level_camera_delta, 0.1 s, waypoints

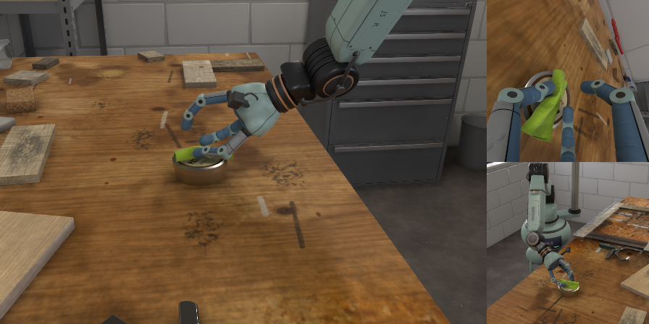R -73 332 785, -84 53 10, -17 -43 89, 43, tips 0 -30 146, 25 15 147, -26 15 146. Camera 401, 1 43 90, 100 -1 0

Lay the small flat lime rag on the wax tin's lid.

R503488499500499500501t500500500i500500500m500500500
